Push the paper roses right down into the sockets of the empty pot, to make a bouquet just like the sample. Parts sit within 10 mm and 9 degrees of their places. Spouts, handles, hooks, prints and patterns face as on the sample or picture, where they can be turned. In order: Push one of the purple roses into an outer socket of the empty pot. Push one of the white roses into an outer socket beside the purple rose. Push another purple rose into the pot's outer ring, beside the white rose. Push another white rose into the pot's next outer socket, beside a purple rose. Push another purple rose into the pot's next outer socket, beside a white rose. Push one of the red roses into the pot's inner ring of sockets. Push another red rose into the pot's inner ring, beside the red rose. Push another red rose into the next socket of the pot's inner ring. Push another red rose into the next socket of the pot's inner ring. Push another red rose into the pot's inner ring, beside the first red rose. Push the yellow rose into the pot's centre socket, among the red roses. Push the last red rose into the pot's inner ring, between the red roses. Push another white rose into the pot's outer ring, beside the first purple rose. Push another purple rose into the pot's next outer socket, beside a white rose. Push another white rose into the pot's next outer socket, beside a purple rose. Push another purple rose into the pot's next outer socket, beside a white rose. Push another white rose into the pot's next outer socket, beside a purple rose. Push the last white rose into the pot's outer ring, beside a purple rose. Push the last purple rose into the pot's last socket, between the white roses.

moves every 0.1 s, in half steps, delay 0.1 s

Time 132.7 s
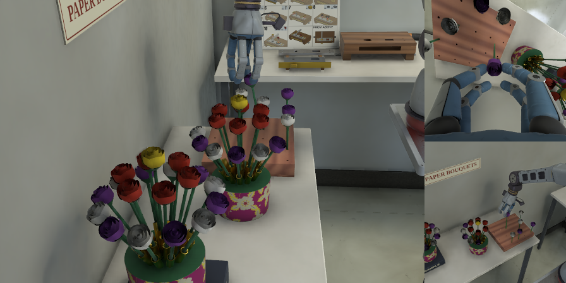C528 R506597510493597478526480405023t518480646i518518646m482518646r482484645e594491528

R417490428486500482500t500501500i500499500m500501500
R419494426486500484500i500498500
R423500425486500484500
R433506427490500488500
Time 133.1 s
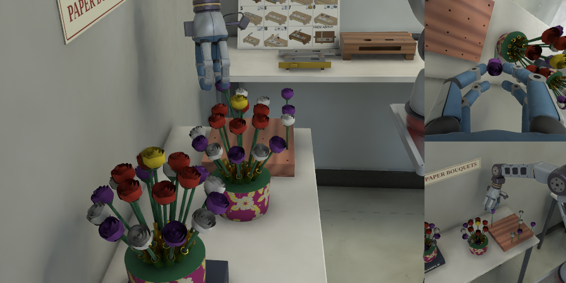C528 R490595495507595469522468408024t518480647i518519646m482520646r482482646e574502523

R445514435492500490500
R469520451
R489528472496500498500
R504518486
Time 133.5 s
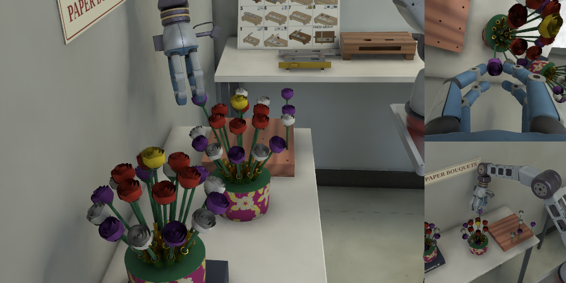C528 R479598481514592463520461410024t518480646i518519647m482520646r482482646e560514518

R502512494
hold
hold
hold
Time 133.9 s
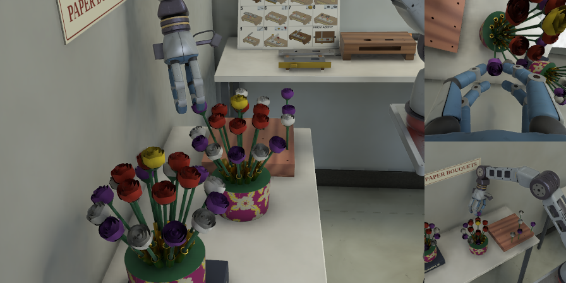C528 R479600479514592462520460410024t518480647i518519647m482520646r482482646e560515517

R498504498500500498500
R498508496502498494500
R500512494
R502510496
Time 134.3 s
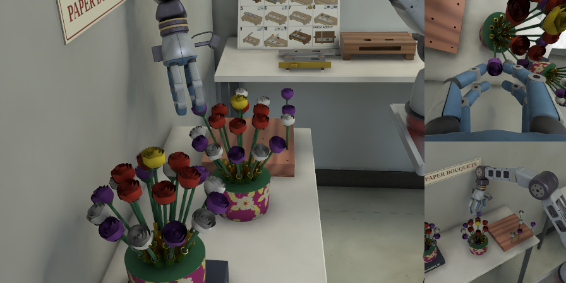C528 R479601479516592463519461410024t518479647i518519647m482520646r482482646e559516517

R504508498
R504508498
R502506496
R502504498
